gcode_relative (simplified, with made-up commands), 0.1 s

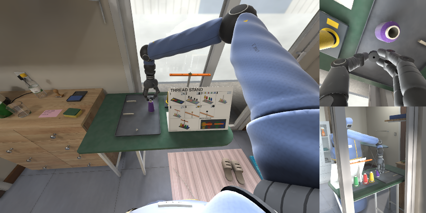R 840 -89 88, 0 0 -100, -22 97 0, 20, tips 0 -21 176, 15 21 178, -15 22 178. Base. Camera 140 -20 636, 72 -14 -68, -19 -98 0

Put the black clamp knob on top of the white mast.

G91 G1 X-0.4 Y-8.5 Z23.2 A0.0 B-0.2 C4.7 S5.5
